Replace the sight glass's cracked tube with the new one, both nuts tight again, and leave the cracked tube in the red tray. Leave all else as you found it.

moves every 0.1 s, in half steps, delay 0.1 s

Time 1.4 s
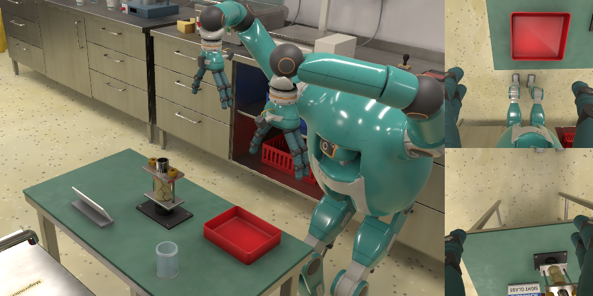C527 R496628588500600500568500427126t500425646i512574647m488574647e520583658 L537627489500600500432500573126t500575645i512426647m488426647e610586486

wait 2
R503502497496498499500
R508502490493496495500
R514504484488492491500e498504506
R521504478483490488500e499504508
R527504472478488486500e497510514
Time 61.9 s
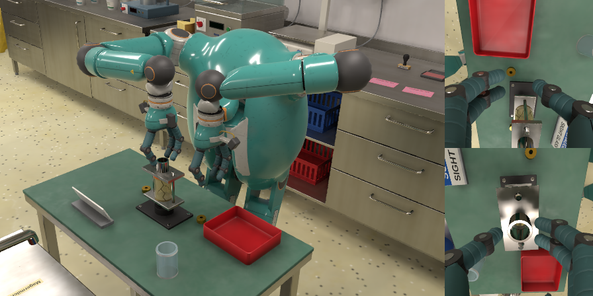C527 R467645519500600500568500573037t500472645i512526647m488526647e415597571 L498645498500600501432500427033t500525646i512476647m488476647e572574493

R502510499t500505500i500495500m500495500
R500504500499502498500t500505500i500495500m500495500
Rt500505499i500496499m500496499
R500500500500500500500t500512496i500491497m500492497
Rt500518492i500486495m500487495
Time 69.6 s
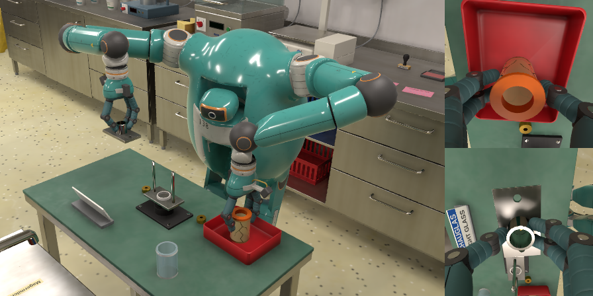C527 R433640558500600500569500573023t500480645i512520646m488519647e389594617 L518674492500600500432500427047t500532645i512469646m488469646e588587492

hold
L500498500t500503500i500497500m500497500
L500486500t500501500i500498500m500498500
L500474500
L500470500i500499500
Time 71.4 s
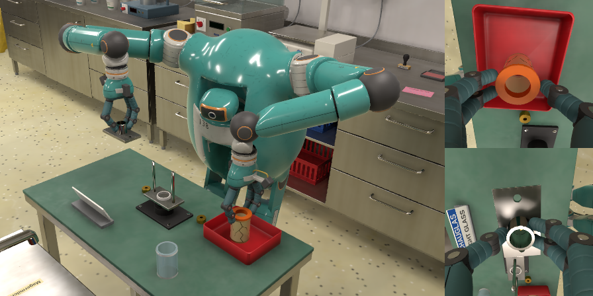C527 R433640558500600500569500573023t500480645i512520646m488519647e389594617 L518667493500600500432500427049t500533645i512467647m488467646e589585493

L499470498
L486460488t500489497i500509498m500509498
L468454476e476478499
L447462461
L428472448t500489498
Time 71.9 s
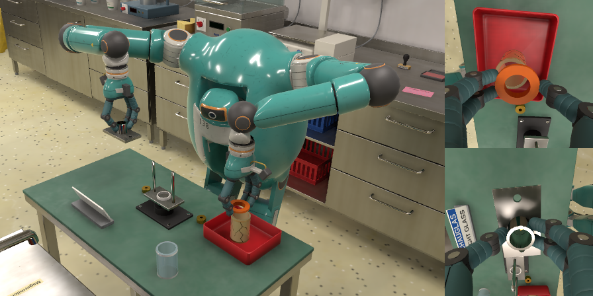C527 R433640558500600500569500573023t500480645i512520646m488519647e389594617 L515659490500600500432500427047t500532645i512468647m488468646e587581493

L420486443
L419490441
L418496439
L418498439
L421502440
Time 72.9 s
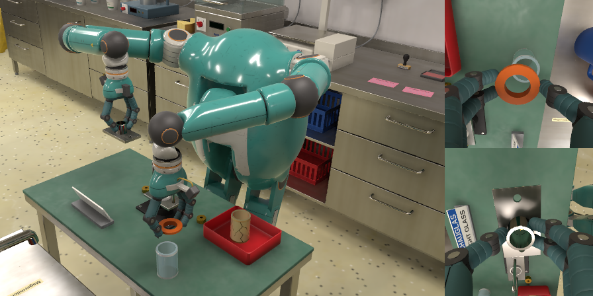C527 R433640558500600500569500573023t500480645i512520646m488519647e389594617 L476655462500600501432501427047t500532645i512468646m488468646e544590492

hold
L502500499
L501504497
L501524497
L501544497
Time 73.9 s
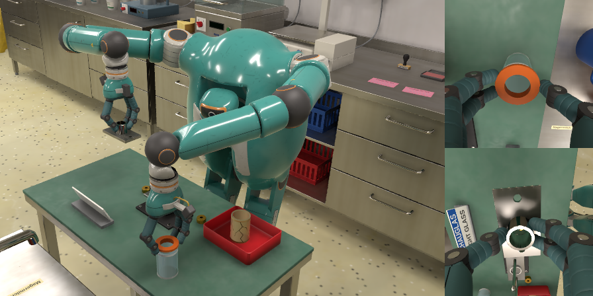C527 R433640558500600500569500573023t500480645i512520646m488519646e389594617 L475666460500600500432500427047t500532645i512468646m488468646e542596492

L500512500
L500506500
L500504500
hold
hold
Lt500494499i500504500m500504500
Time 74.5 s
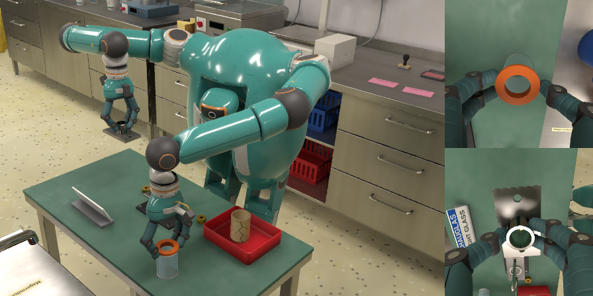C527 R433640558500600500569500573023t500480645i512520646m488519646e389594617 L475668460500600500432500427047t500532645i512468646m488468646e542597492

Lt500499500i500500501m500500501
Lt500502500i500499500m500499500
Lt500503500i500498500m500498500
Lt500504500i500496500m500496500
L500502500t500499500i500500499m500500499
L500510500t500503500i500497500m500498500e498498501
L501520502i500498500m500498500
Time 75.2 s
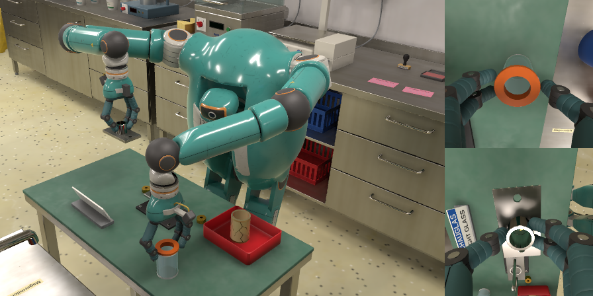C527 R433640558500600500569500573023t500480645i512520646m488519646e389594617 L475669460500600500432500427053t500535645i512466646m488466646e542597492

L501524502
L502524499t500495500i500504500m500504500
L502516499t500495500i500505500
Lt500495500i500505500
Lt500495500i500505500m500505500
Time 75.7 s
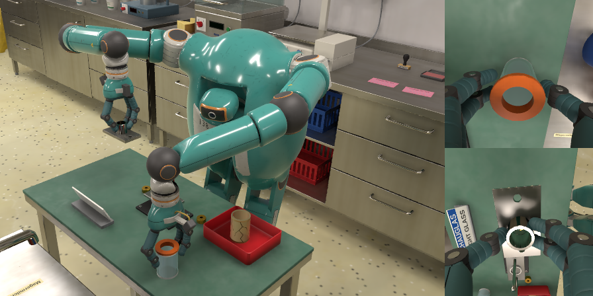C527 R433640558500600500569500573023t500480645i512520646m488519646e389594617 L475674460500600500432500427049t500533645i512467647m488467646e541599492

Li500505500m500505500
Li500502500m500502500
Lt500492498i500506499m500505499
Lt500486496i500510498m500509498
L500498500t500485495i500511497m500511497
L500484500t500485496i500513497m500513497
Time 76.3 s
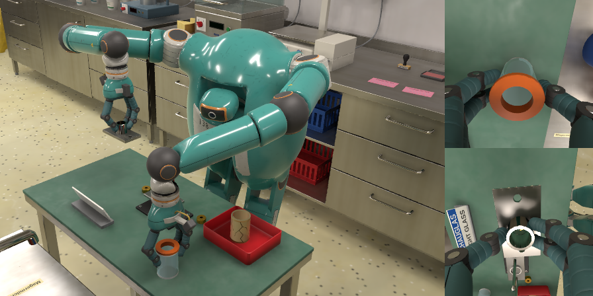C527 R433640558500600500569500573023t500480645i512520646m488519646e389594617 L476674460500600500432500427042t500529645i512471647m488470646e541599492

L500466504
L495444524
L491430547i500512497
L491424567
L489428578
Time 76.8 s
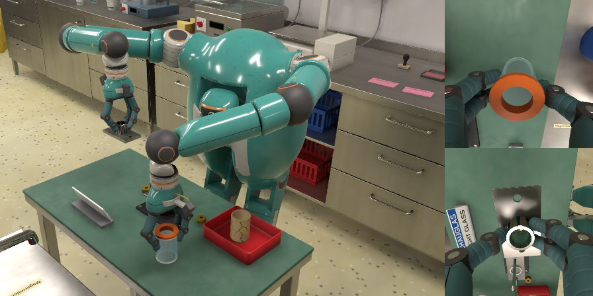C527 R433640557500600500569500573023t500480645i512520646m488519646e389594617 L475664465500600500432500427041t500529645i512472647m488471646e543593492

L489432583
L487436583
L487440588
L486442590
L487444592
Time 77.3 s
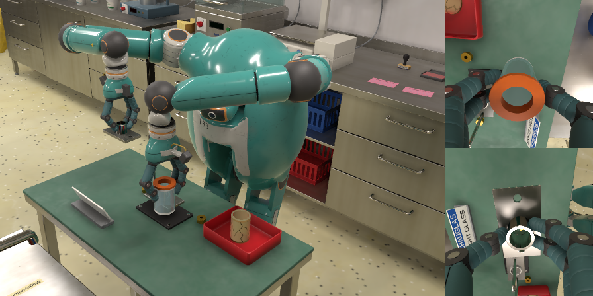C527 R433640558500600500569500573023t500480645i512520646m488519646e389594617 L472646487500600500432500427041t500529645i512472646m488471646e546580494

L487448594e484458520
L486456595e481460521
L485464593e476468521
L489486576e478482516
L492504553
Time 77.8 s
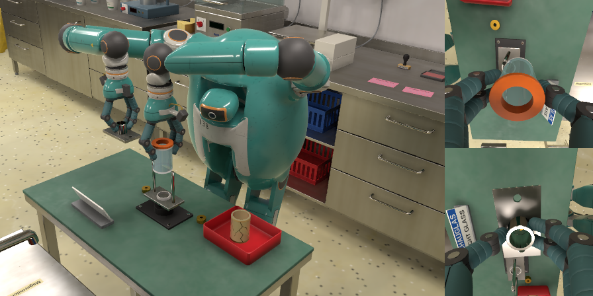C527 R433640558500600500569500573023t500480645i512520646m488519646e389594616 L468633512500600500432500427041t500529645i512472646m488471646e541570499

L498510527
hold
hold
hold
L500522500
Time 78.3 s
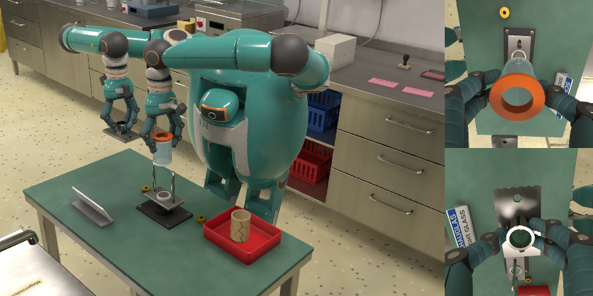C527 R433640558500600500569500573023t500480645i512520646m488519646e389594616 L467634519500600500432500427041t500529645i512472646m488471646e539569500

L500548500
L502572499
L502582499
L502576499
L500560500
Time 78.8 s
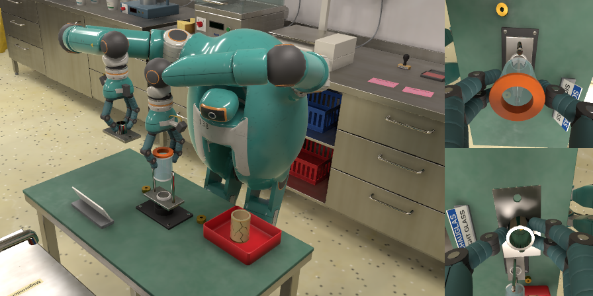C527 R433640558500600500569500573023t500480645i512520646m488519646e389594617 L467648519500600500432500427041t500529645i512472646m488471646e537576498

L500542500
L501530502
L501522502
L500516500
L500512500
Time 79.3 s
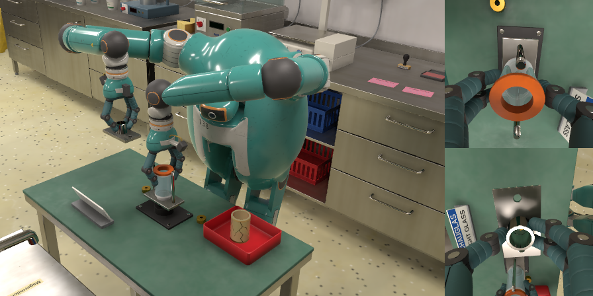C527 R433640558500600500569500573023t500480645i512520646m488519646e389594617 L467659519500600500432500427041t500529645i512472646m488471646e536581497

L500510500t500489497i500509498m500509498
L500506500t500496499i500503499m500503499
L500502500t500501500i500499500m500499500
Lt500502500i500498500m500498500
Lt500503500i500497500m500497500
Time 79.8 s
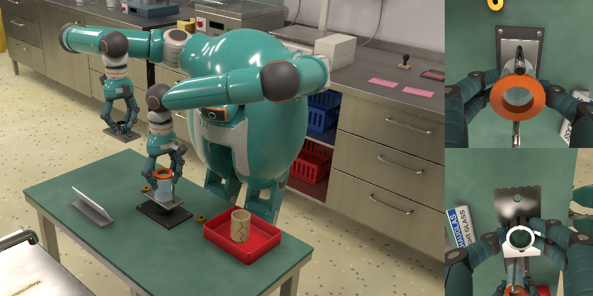C527 R433640558500600500569500573023t500480645i512520646m488519646e389594617 L467662519500600500432500427043t500530645i512471647m488470646e535583496

Lt500504500i500496500m500496500
Lt500510500i500490500m500490500
Lm500492500
R502494499 L500496500
R505482496 L500484500
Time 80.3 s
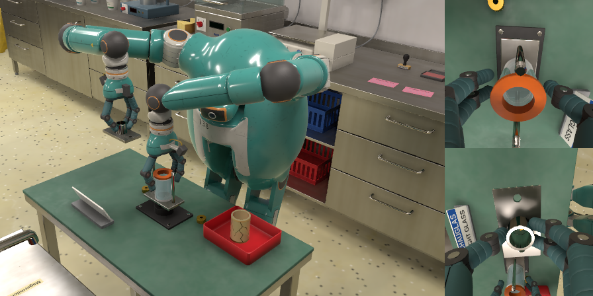C527 R433640558500600500569500573023t500480645i512520646m488519646e389594617 L467662519500600500432500427062t500540645i512461647m488461646e535583496

R510468487 L500466500t500495500i500505500m500504500
R530462463 L502446499t500488500i500512500m500512500
R554466438 L509438496501500502500t500488500i500512500
R570476423500502500500 L527464487503500503500t500489500i500511500m500511500e537476495
R574488417 L548502480503500503500t500496500i500503500m500503500
